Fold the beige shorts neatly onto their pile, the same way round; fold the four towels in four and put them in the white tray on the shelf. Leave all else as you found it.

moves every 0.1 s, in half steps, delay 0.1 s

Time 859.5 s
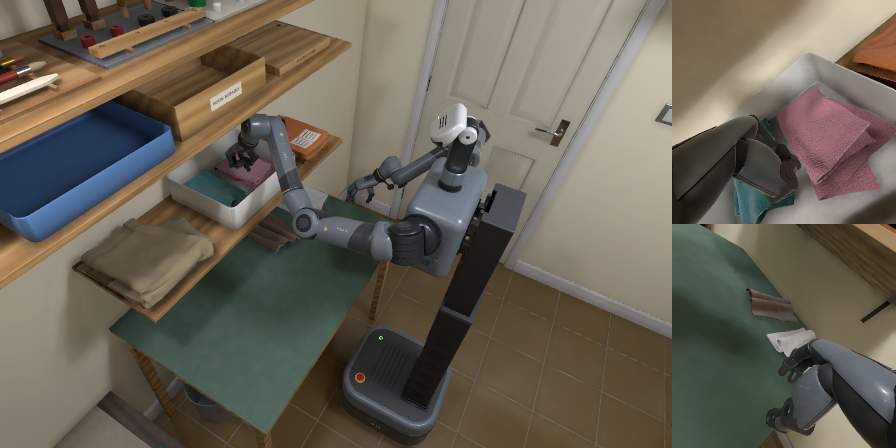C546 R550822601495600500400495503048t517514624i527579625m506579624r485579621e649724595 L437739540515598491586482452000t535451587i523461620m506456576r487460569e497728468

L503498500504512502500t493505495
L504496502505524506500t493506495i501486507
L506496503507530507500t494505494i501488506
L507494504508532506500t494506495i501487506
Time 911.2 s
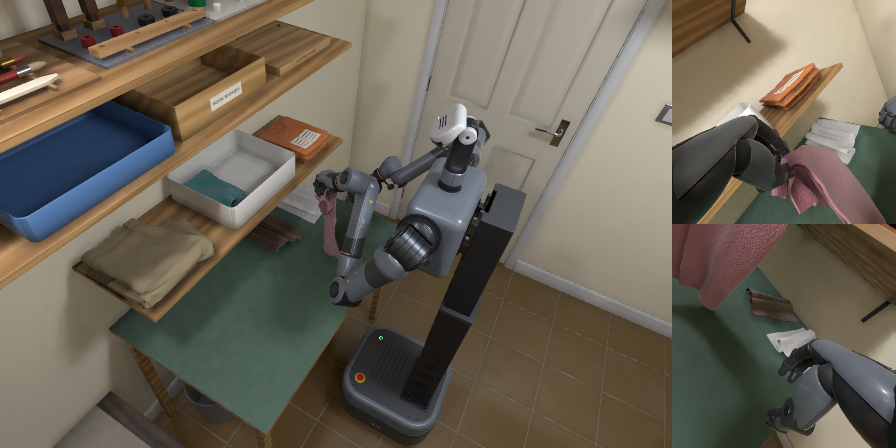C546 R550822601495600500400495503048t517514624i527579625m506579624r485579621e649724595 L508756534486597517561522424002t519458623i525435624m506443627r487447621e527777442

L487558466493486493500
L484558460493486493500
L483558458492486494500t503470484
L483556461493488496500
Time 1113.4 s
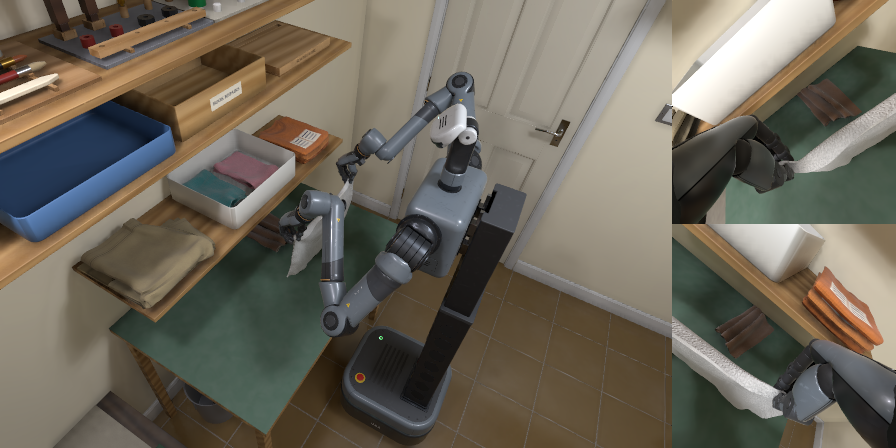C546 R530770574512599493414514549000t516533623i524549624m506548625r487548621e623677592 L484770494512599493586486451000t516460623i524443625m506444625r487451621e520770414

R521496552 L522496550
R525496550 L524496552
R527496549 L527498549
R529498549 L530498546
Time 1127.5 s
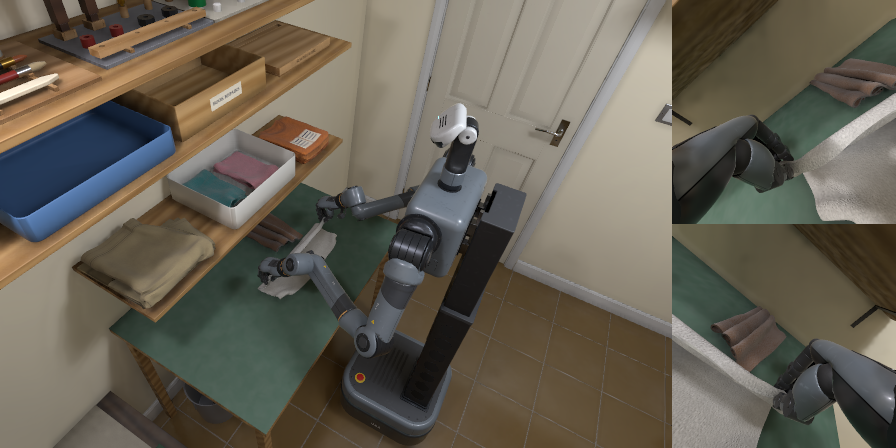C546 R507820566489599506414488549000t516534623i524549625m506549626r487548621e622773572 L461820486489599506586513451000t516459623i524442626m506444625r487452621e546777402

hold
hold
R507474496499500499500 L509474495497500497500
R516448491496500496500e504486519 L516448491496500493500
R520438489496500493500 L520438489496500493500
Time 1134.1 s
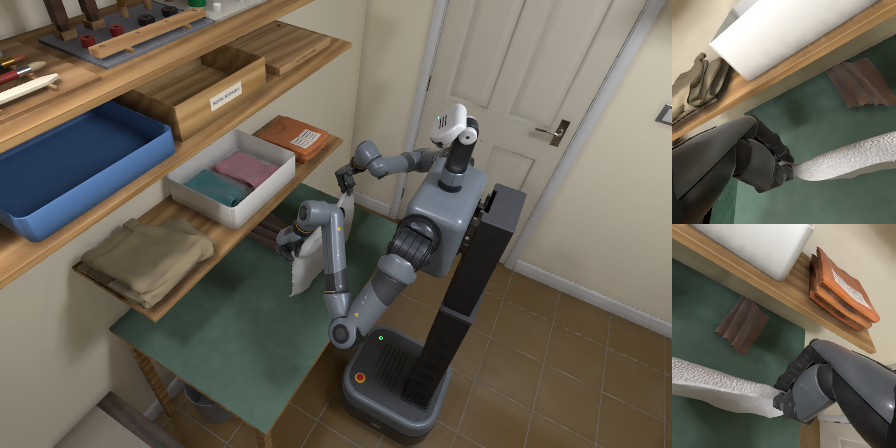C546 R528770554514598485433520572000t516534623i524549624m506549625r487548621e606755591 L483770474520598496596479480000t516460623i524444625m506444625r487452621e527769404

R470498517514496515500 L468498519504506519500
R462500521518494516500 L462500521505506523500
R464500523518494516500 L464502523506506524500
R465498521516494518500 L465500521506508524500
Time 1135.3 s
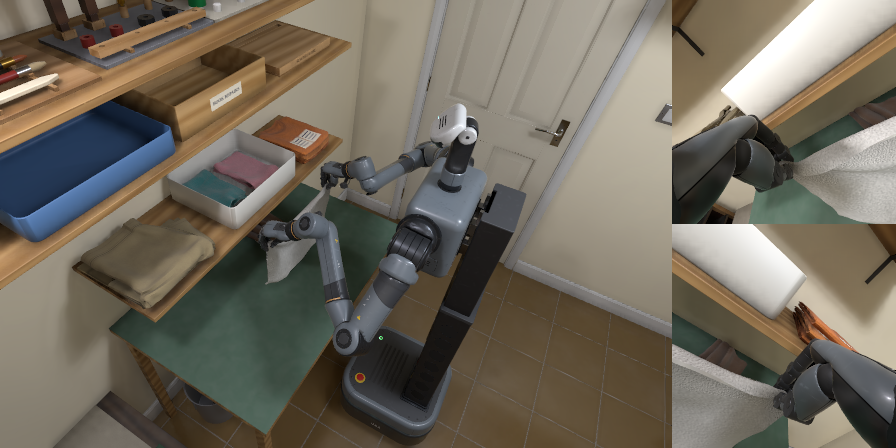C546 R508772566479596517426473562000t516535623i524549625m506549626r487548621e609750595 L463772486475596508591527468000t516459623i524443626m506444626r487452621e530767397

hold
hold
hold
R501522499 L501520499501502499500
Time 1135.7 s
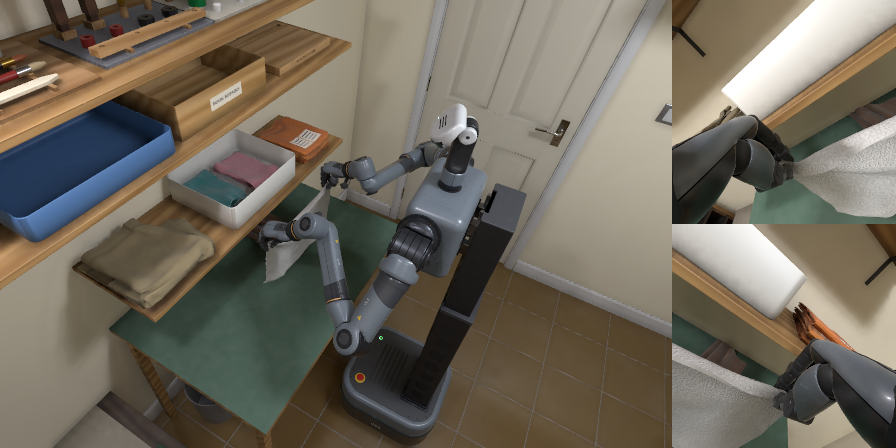C546 R508772566479596517426473561000t516535623i524549625m506549626r487548621e609750595 L463772486474596508591527468000t516459623i524443626m506444626r487452621e530767397

R503542497499498499500e513504499 L503540497501504499500
R506548495496496496500 L507546493499504496500
R513542493493496493500 L513540491497504491500e515494484
R523538487492496491500 L522536488496504487500
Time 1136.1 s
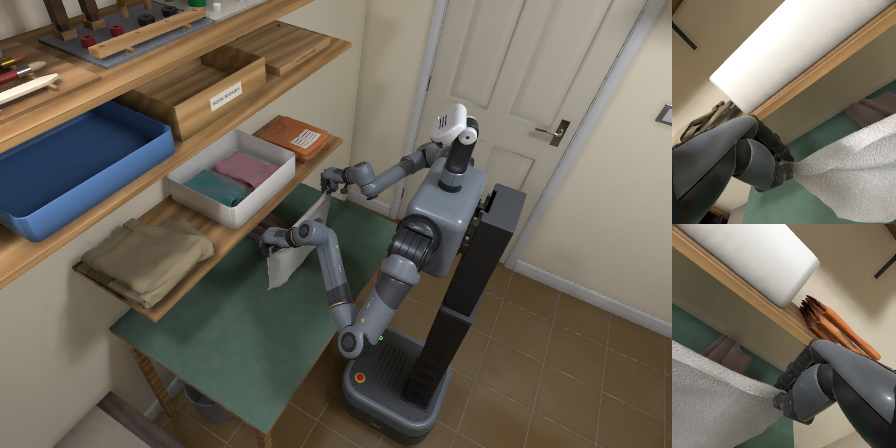C546 R509780565481597515424476561000t516535623i524549625m506549626r487548621e611750594 L464780485477597509591524466000t516459623i524443626m506444626r487452621e533768395

R530532483490496490500 L529532484496504487500
R535526481491496487500 L536528480495504486500
R536522480491498487500 L538524479493504487500
R536524480491498487500 L535524479492502486500
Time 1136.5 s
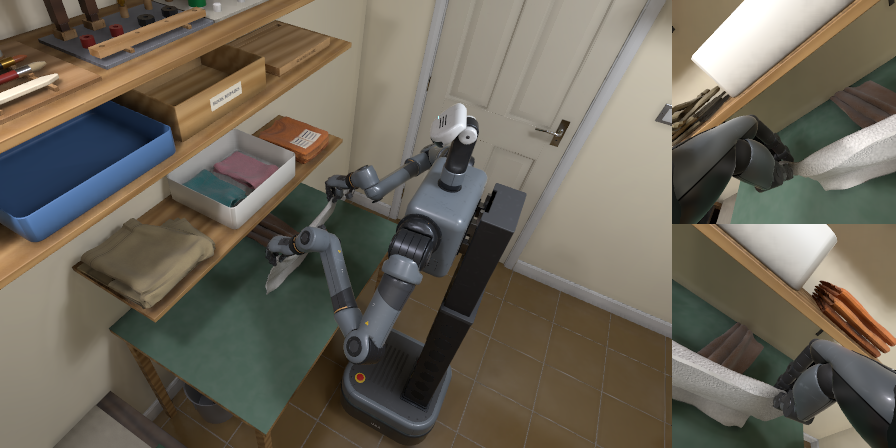C546 R516787561489599508421486560000t516534623i524549625m506549626r487548621e615751594 L471787481487599506592514463000t516459623i524443626m506444626r487452621e537767391

R536524480491498487500 L533524480493502484500
R535526481491498487500 L533524480495502486500
R533526480492498488500e516496502 L536526480493502487500
R533528480492498488500e516496502 L533528480493502487500
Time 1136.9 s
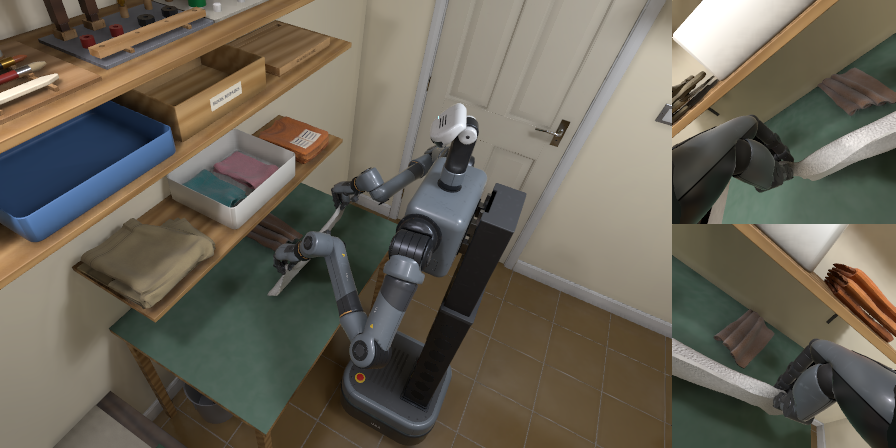C546 R524793556498600501420498559000t516534623i524549624m506549626r487548621e619752593 L479792476498600502592503461000t516459623i524443626m506444626r487452621e541766387

R532528481492498488500 L532530481493502487500
R530532483493498490500 L529532484495502489500
R527536485495498491500 L527534485496502490500
R526538487493498493500 L526538484496502490500
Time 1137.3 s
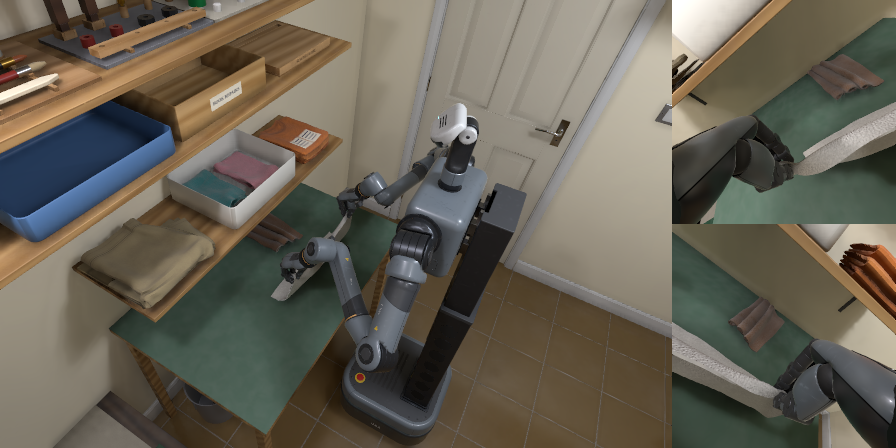C546 R531799552506600496419507558000t516534623i524549624m506549625r487548621e622752593 L486799473506600497591493460000t516459623i524443625m506444625r487452621e545765385

R526540487493498493500 L525540485496502493500
R523542487496498493500 L522540488497502494500
R519542488497498494500 L520542489497500494500
R516544491497500497500 L517544489497500494500
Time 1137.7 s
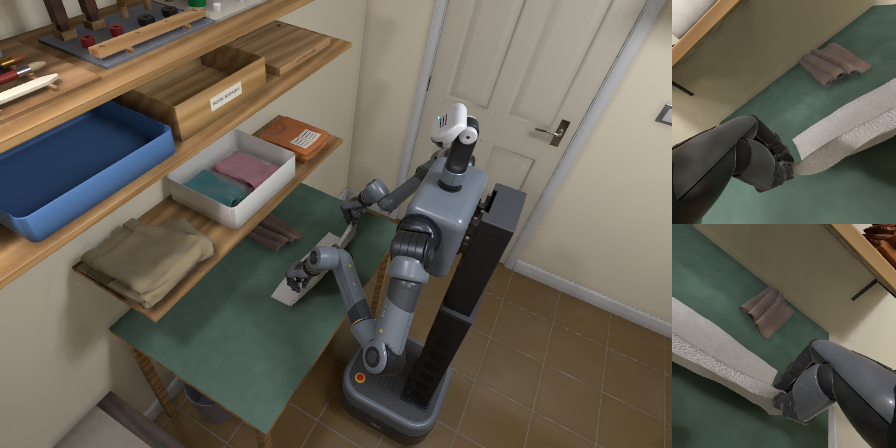C546 R536808549511599492419513557000t516534623i524549624m506549625r487548621e626754591 L491808469512599495590487459000t516459623i524443625m506444625r487452621e550764382

R514542492497500497500 L514542492
R510526496 L510526496e506498495
L504508499
hold
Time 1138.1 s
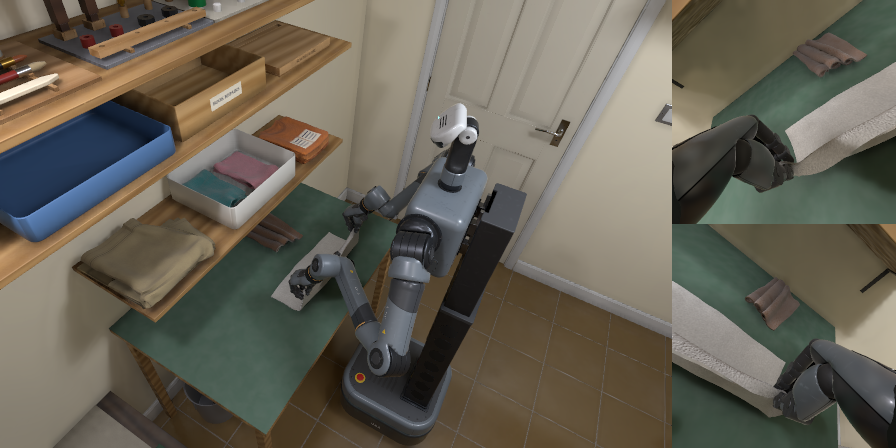C546 R539815548513599491419515556000t516534623i524549624m506549625r487548621e628756589 L494815468514599494590485459000t516459623i524443625m506444625r487452621e552764381

hold
hold
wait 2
R488504508499498499500e489494505 L484504509499502499500
R475508518e480494508 L468510519497502497500
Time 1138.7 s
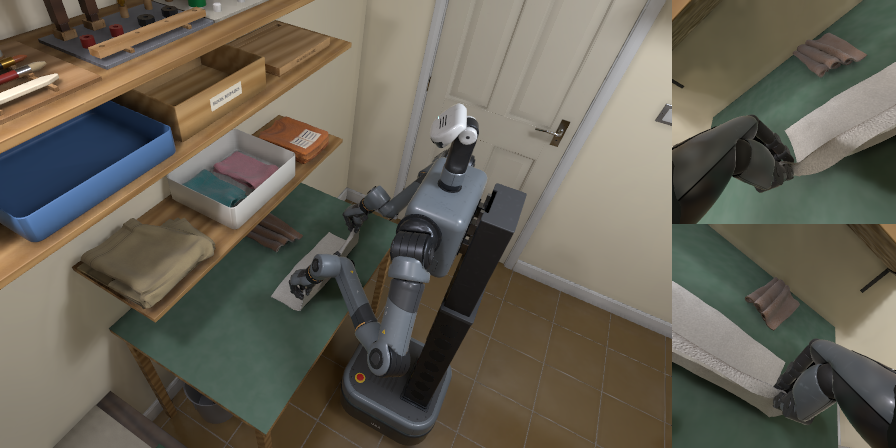C546 R539815548513599491419515556000t516534623i524549624m506549625r487548621e628756589 L494815468514599494590485459000t516459623i524443625m506444625r487452621e552764381

R468512522497498497500 L461514526499502496500
R470512520497496497500 L462514524499502496500
R472514520497496497500 L465514521497502497500
R472516520497498497500 L467516520497502497500
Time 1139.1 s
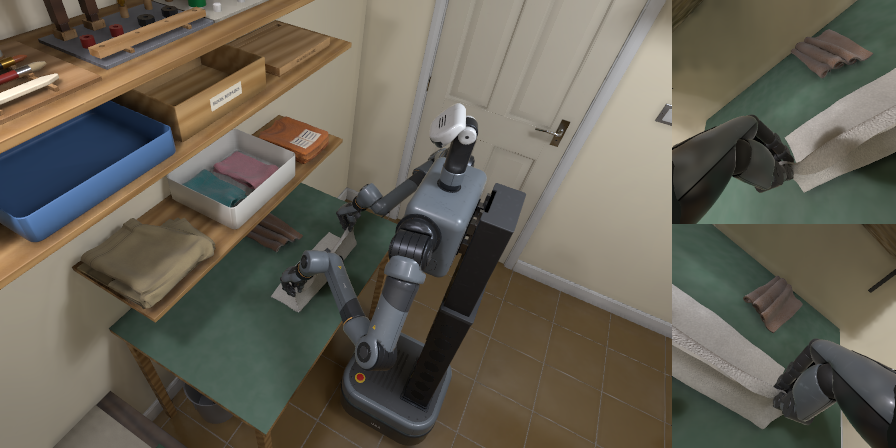C546 R532817552515598490418518554000t516534623i524549624m506549625r487548621e624755591 L485818473517598492589481458000t516459623i524443625m506444625r487452621e545767387

R471518519 L467518523499502496500
R470520517497498497500 L467520523499502496500
R473522517497498494500 L467522520499502496500
R472522520499498496500 L468524522499502496500
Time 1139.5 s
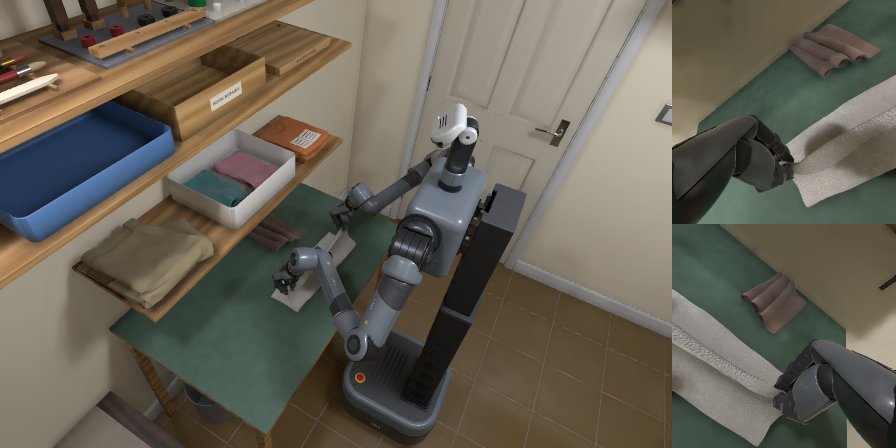C546 R526822556518598488418521553000t516534623i524549624m506549625r487548621e619756590 L478822478520598490587478457000t516460623i524443625m506444625r487452621e538769393

R473524517497498497500 L470526520497502497500
R474528516496498496500 L471526519497502497500
R477530516496498496500 L473528517497504494500
R477530516497500494500 L474532516497504494500
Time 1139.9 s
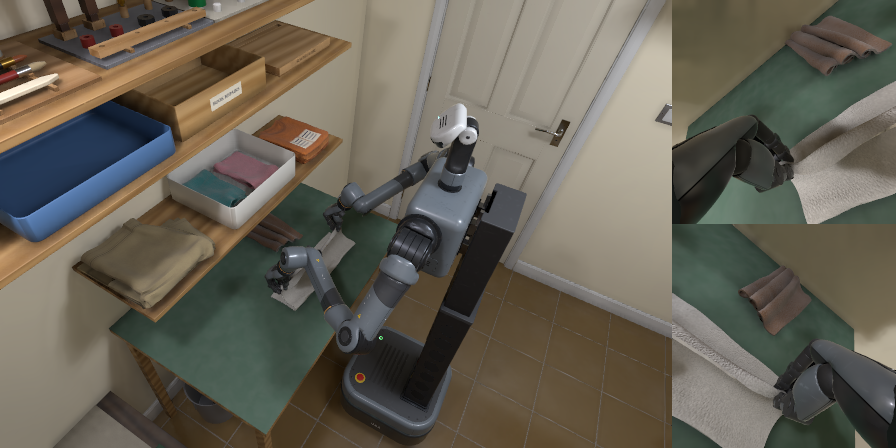C546 R520828560522597486418526551000t516534623i524549624m506549625r487548621e614758589 L472828482523597488586474456000t516460623i524443625m506444625r487452621e532771400

R480534513497502494500 L477534516499502496500
R483534511497502497500 L480532513497502497500
R490520507499502499500 L488520508
L497506503
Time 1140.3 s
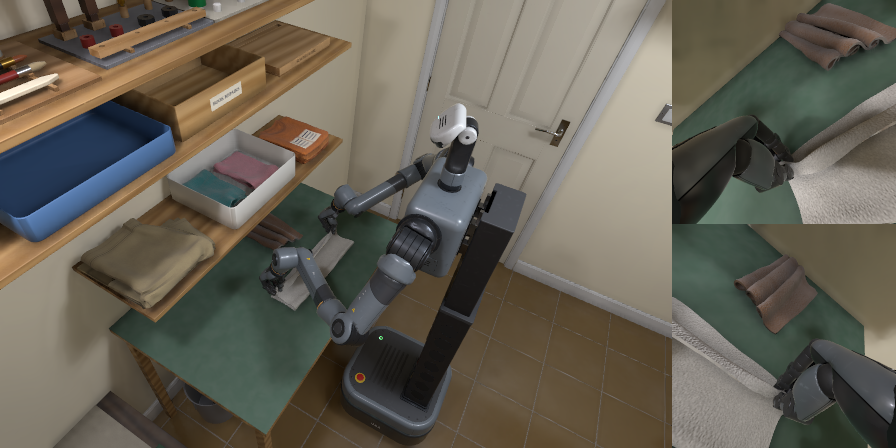C546 R516835562525596484419529551000t516534623i524549624m506549625r487548621e609760588 L467835485526595486584470454000t516460623i524443625m506445625r487452621e528772407

hold
hold
R500500500
hold
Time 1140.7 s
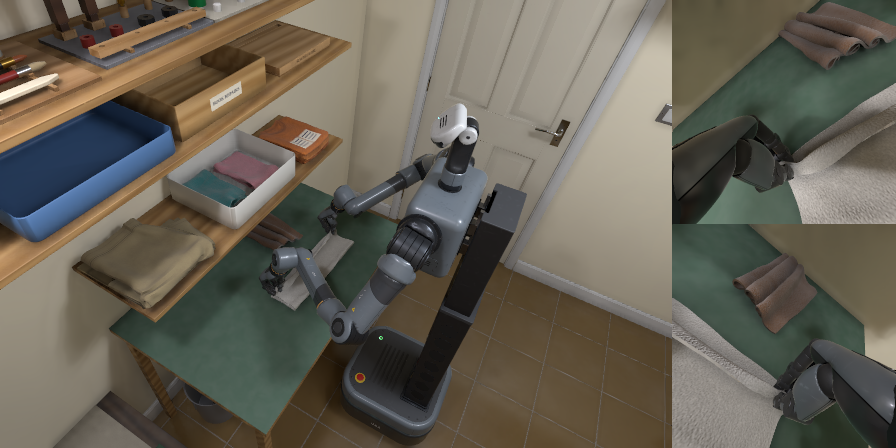C546 R516835562525596484420529552000t516534623i524549624m506549625r487548621e608760587 L467835485526596486584471454000t516460623i524443625m506445625r487452621e527772408

R499502501499500499500 L499502501500500497500
R496504501497500494500e484494504 L497504503496500493500
R494508503495500491500 L494506505495500491500
R490508504493498490500 L493508504495500489500
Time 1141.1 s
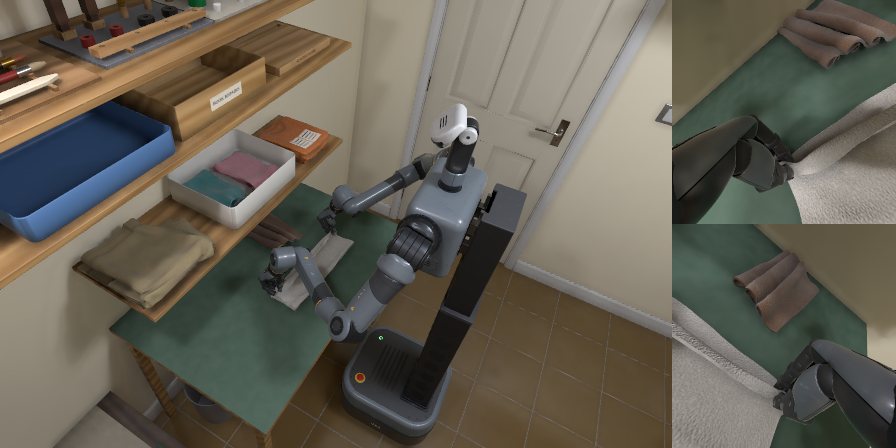C546 R516835563527595483420532551000t516534623i524549624m506549625r487548621e607760587 L467835485529594484583467455000t516460623i524443625m506445625r487452621e526772409

R494506503495498491500 L496506504
L499502501499500496500
hold
L500498500
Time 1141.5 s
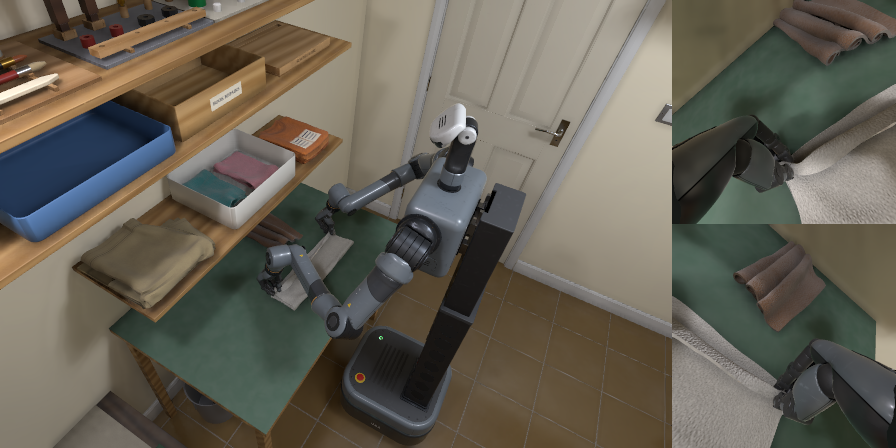C546 R515836563532593480422538549000t516534623i524549624m506549625r487548621e604759587 L466836486534593483581462456000t516460624i524444625m506445625r487452621e524771412

R500500500
Rt505530487
Rt504523491i499488494m500496496r500506501 Lt504476489i499514494m500505497r500494501
Rt502502499i501510502m500514500r499514502 Lt501501498i501495499m500490499r499486501
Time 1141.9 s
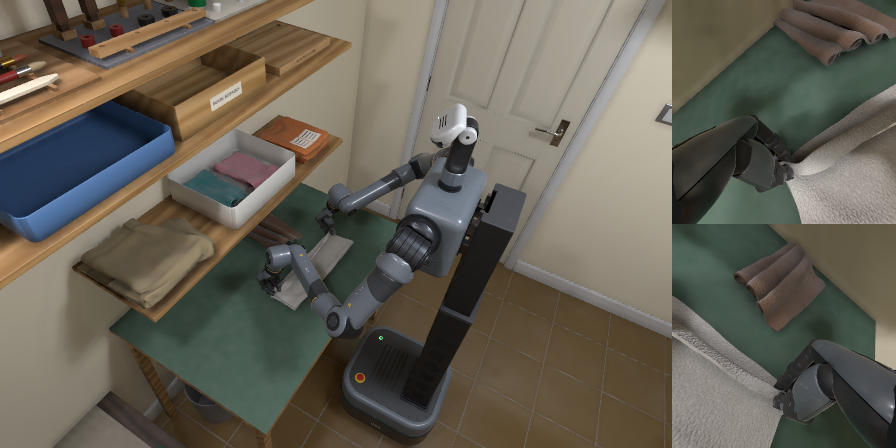C546 R515836563532593480422537549000t516534623i524549624m506549625r487548621e604759587 L466836486534593483581462456000t516460624i524444625m506445625r487452621e524771412

R500498500501500501500t501482501i502524501m500528500r497529501 L501498499500500503500t501522500i502482500m500482500r498474502
Rt501477501i502526500m500528499r498525500 L500498500t501528500i502477499m500477499r498474500
Rt500477501i502521499m500520499r499516499 Lt500528501i502479500m500482500r498482499
Rt500490500i501513499r499508499 Lt500513500i501490500m500491500
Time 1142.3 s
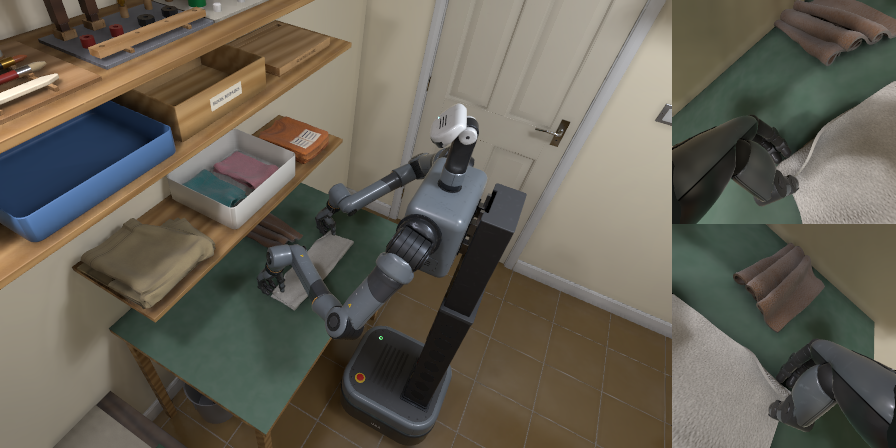C546 R515836563531593481421537550038t517519624i526572625m506575625r485575622e604759587 L466836486532593483582463456038t517480624i526425625m506425625r485425622e524771412

R500498500500502503500i501506499m500502500 Lt500503500i500498500r500497499
Rt500501500i500502500 L500498500501500501500
Lr500499500
L500498500
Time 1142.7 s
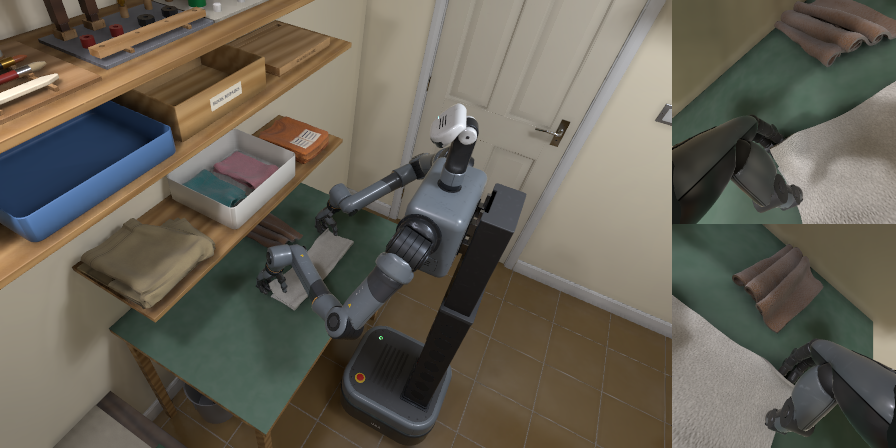C546 R515836563530593480421536550051t517513624i527580625m506580624r484580621e604759587 L466836486532593483582464456051t517487624i527420625m506420625r484420621e524771411

R499500501
R499498501501500501500 L500498503500500503500
hold
hold
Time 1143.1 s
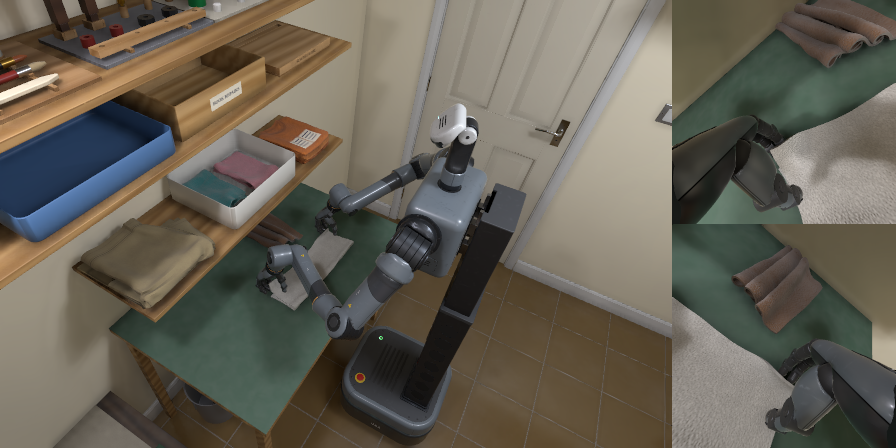C546 R515836563529594481421535550050t517513624i527580625m506580624r484580621e604759587 L466836486531594483582465456051t517487624i527420625m506420625r484420621e524772411

hold
L500498500501500501500
R499500501501500501500
R499498501
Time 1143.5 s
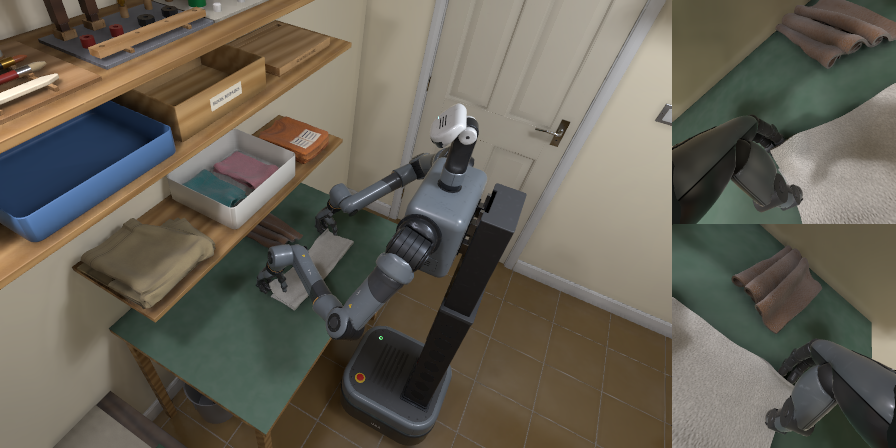C546 R515836563529594481421535551050t517513624i527580625m506580624r484580621e605759587 L466835486530594484583466455051t517487624i527420625m506420625r484420621e525772411

hold
hold
hold
R491498505504500507500 L489498505504502507500
R484498512508500512500 L480496508507502513500
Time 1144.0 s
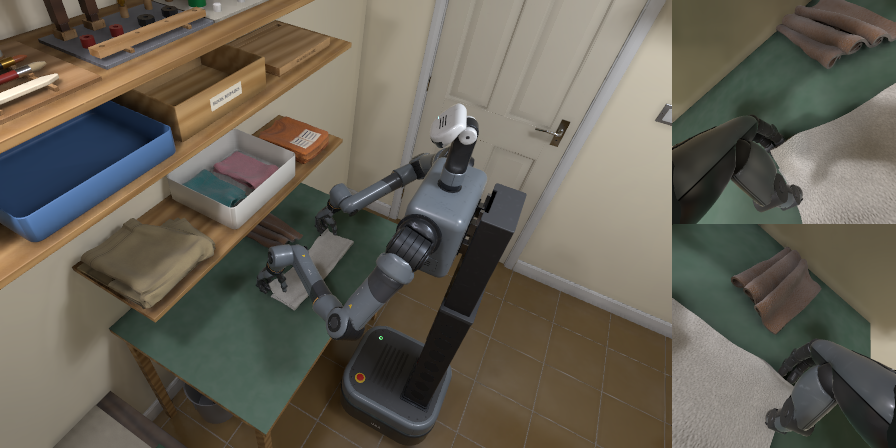C546 R514835563528594482421533551050t517513624i527580625m506580624r484580621e605759587 L466835487530594484583466455051t517487624i527420625m506420625r484420621e525772411

R485498511509498513500 L481496506508500514500
R488494508509498513500 L486494505508500514500
R493488507507498513500 L490488504508502514500
R496480504507496513500 L493480501507502513500
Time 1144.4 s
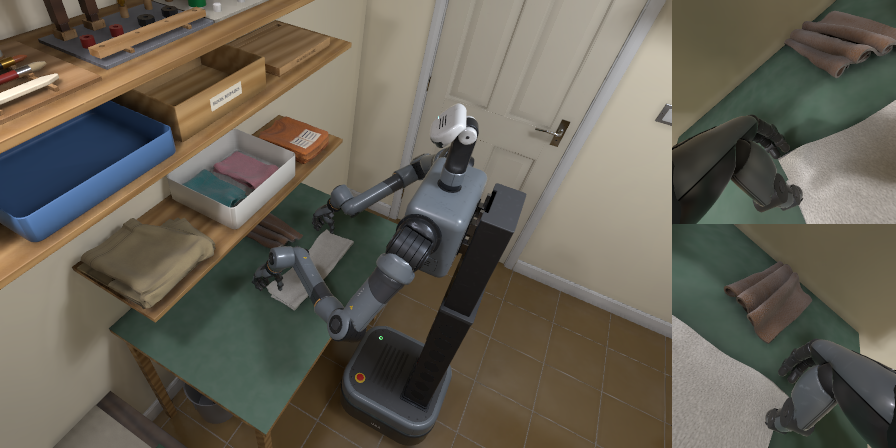C546 R511834566519598489417522552050t517514624i527580625m506580624r484580621e606760587 L461834488519598489585478453051t517487624i527420625m506420625r484420621e526772410

R499472501508496512500 L496474498508502512500
R499470501507496510500 L497472497507502510500
R500482500504498507500 L497482497504500507500
R500494500
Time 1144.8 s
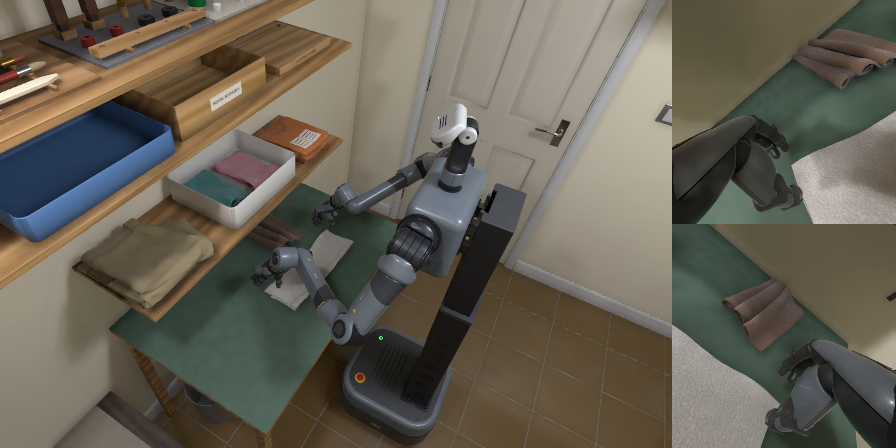C546 R510829567511599494414513550050t517514624i527580625m506580624r484580621e609759588 L460829488511599494586488451051t517487624i527420625m506420625r484420621e528772406

L500500500500500500500
hold
R500496497500498500500 L502496496500502500500e495492491
R503478486501488504500 L501476475503512503500
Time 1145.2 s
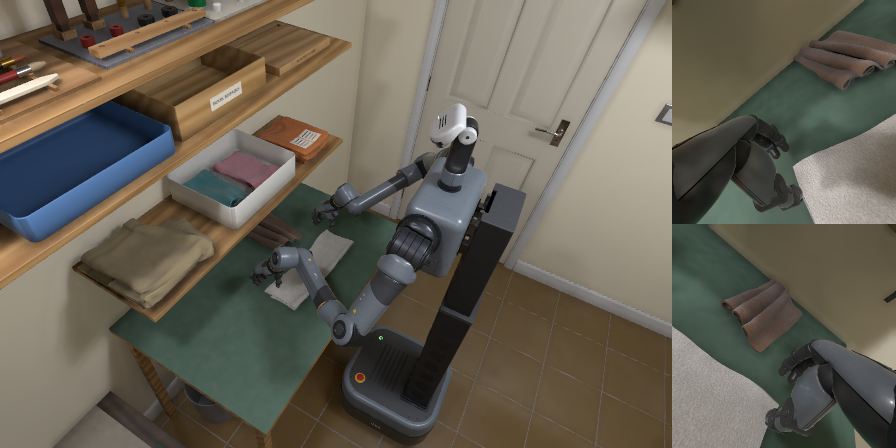C546 R510829567510599494414512550050t517514624i527580625m506580624r484580621e610759588 L460829488510599494586488451051t517487624i527420625m506420625r484420621e528772406

R506462475504476507500 L499458449505522506500
R508458468505472509500 L499454435507526507500
R505464465504470510500e512478516 L501462434507526507500
R501476466501470507500 L499476435505526506500
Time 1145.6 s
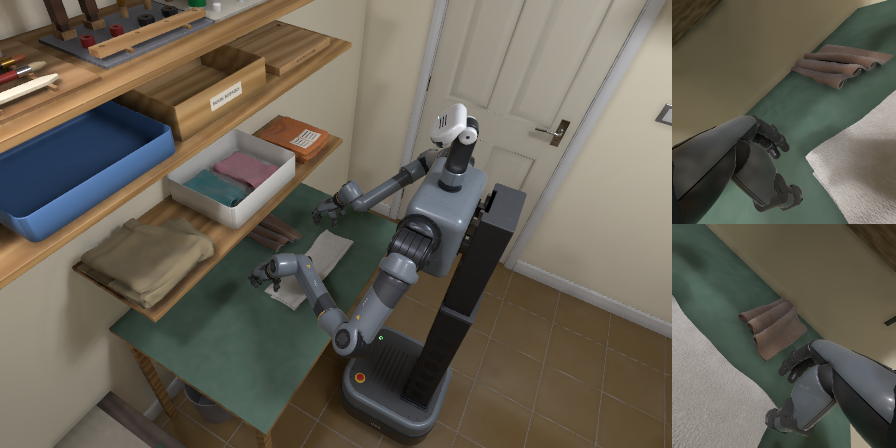C546 R511821561506600498407506535050t517514624i527580625m506580624r484580621e612756591 L459821477505600497578494437051t517487624i527420625m506420625r484420621e529765394

R498484466501468504500 L499488435503526503500
R496488463500468503500 L499494432500524500500
R494488459500468500500 L500494429501524499500
R494490456500470500500 L501496428501526499500
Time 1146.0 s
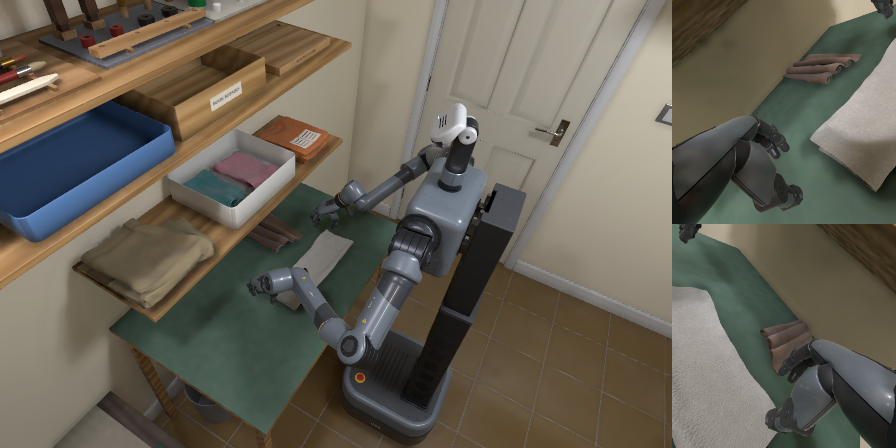C546 R510818554502600500401502512050t517514624i527580625m506580624r484580621e613753593 L459818463502600498565497424051t517487624i527420625m506420625r484420621e531753381

R492492456499470501500 L502496427501526499500
R490494454499470501500 L504496428503524500500
R487494451499468501500 L505498427500524500500
R485494449499468501500 L504498425500524500500
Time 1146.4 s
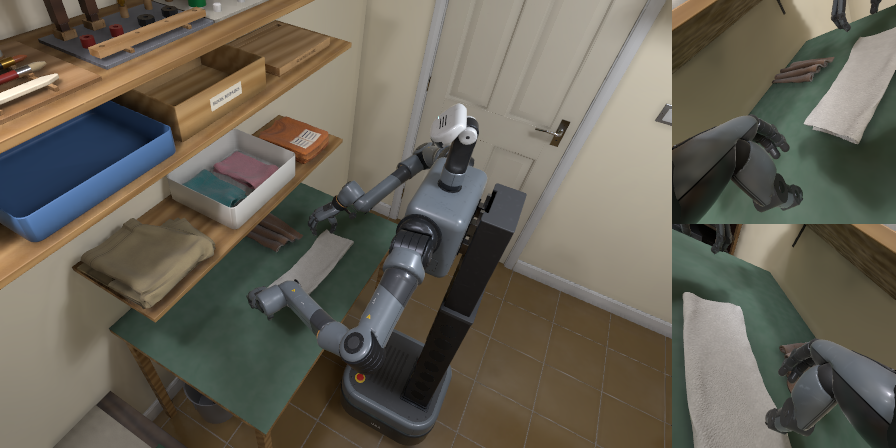C546 R508816544502600500401502489050t517514624i527580625m506580624r484580621e608751594 L460817447501600499549499413051t517487624i527420625m506420625r484420621e532737372

R483494447500470503500e460492499 L503498424501524499500
R482496446501470501500 L505500421501526499500
R482498448500472500500 L505500427501524499500
R488498467499482501500 L504500455501516499500
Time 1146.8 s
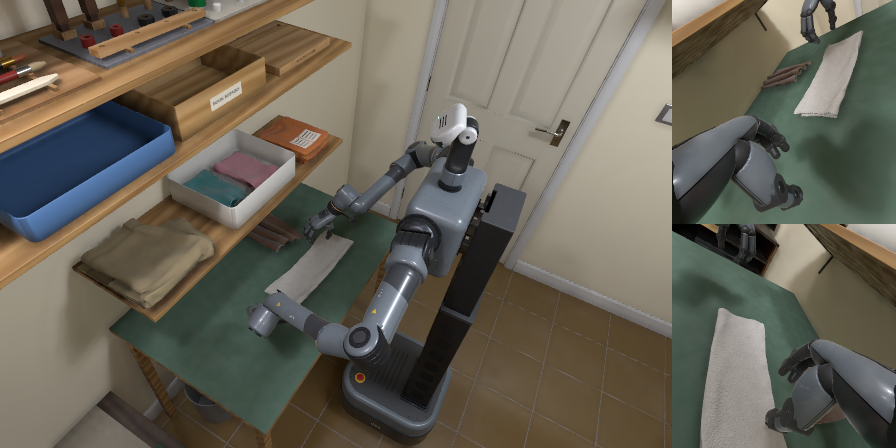C546 R505815532501600501406501467050t517514624i527580625m506580624r484580621e600750593 L461816431500600499532499405051t517487624i527420625m506420625r484420621e533726368

R496500487
L503500500
hold
hold
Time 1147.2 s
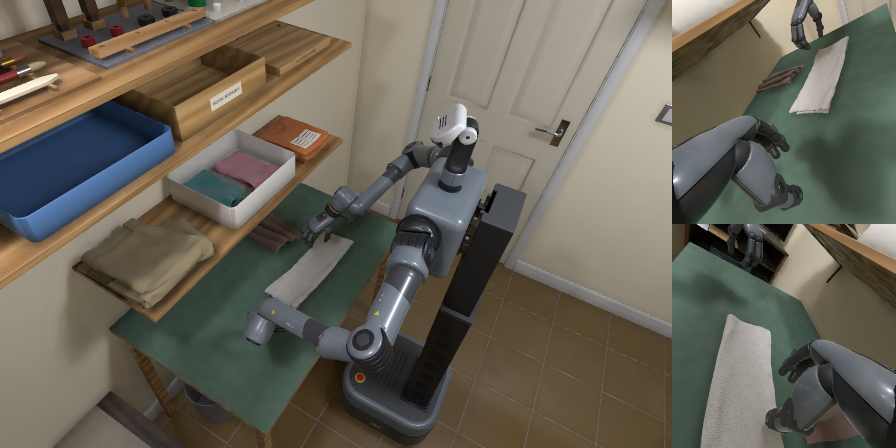C546 R504815529500600500408500462050t517514624i527580625m506580624r484580621e597750592 L461816427500600500528500404051t517487624i527420625m506420625r484420621e535727367

hold
R482502475501488499500t500499500i500501500m500501500r500501500
R466506452501478499500
R459510442500474497500
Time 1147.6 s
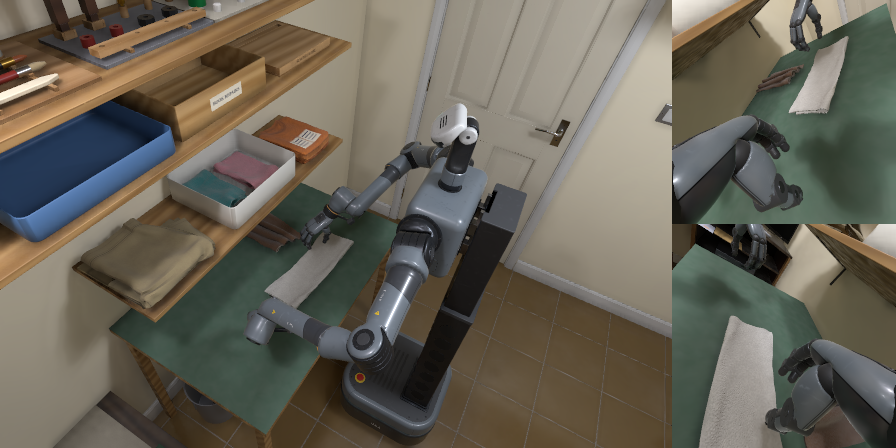C546 R501816526500600500410500456050t517513624i527580625m506580624r484580621e594750592 L462816427501600500528500404051t517487624i527420625m506420625r484420621e535727367

R458512443502474496500
R459514445503474497500
R464516446501474499500
R465520448501474499500
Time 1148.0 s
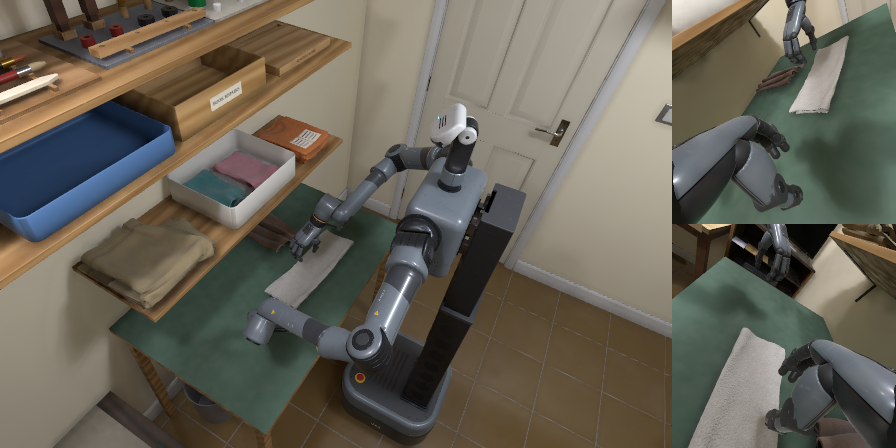C546 R493819514503600502420504440051t517513624i527581625m506581624r484581621e579749585 L461816427501600500528500404051t517487624i527420625m506420625r484420621e535727367

R463522449501474499500
R465524451501476499500
R465524451501476499500
R463526449501478499500
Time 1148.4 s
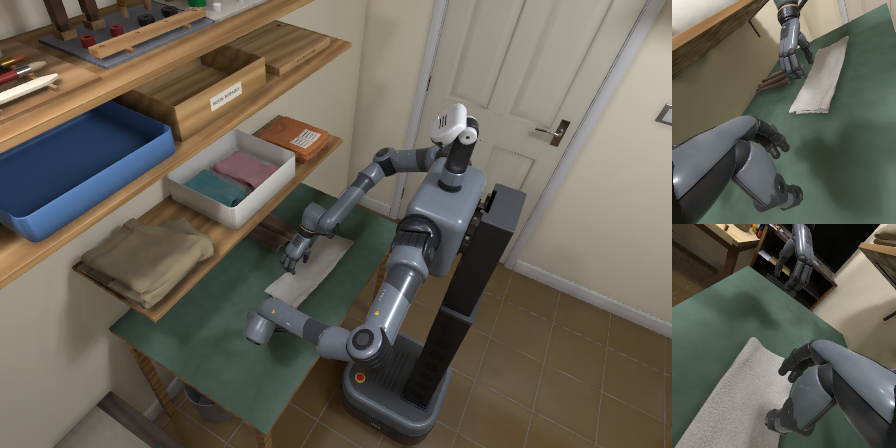C546 R485824503504600504433506426051t517513624i527581625m506581624r484581621e566748576 L461816427501600500528500404051t517487624i527420625m506420625r484420621e535727367

R462530448501482499500
R466536449501484499500
R470540457500486500500
R478548471500490500500
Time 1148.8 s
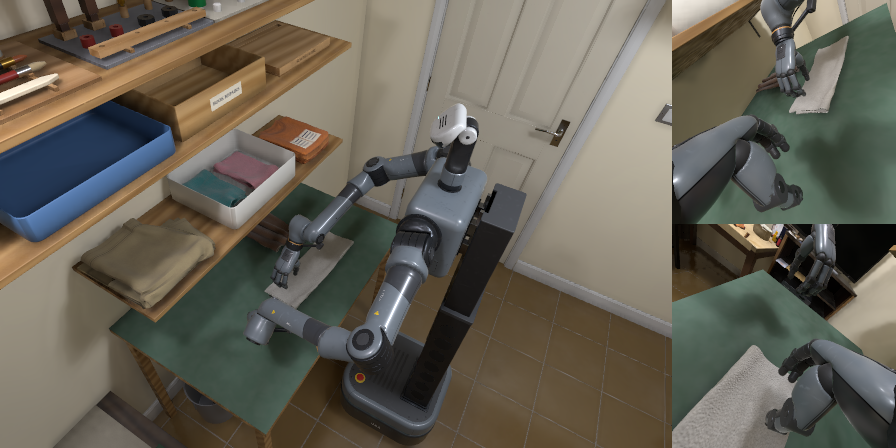C546 R477831492505600506444507417051t517513624i527581625m506581624r484581621e556748560 L461816427501600500528500404051t517487624i527420625m506420625r484420621e535727367

R488552484501494501500
R496534493501496501500
hold
hold
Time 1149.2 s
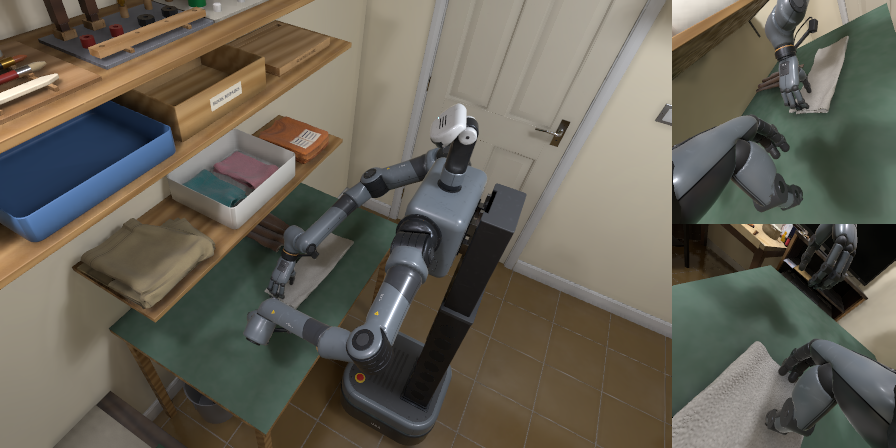C546 R475840489504600506448508415051t517513624i527581625m506581624r484581621e553751548 L461816427501600500528500404051t517487624i527420625m506420625r484420621e535727367

R501500501
hold
hold
R500502500
hold
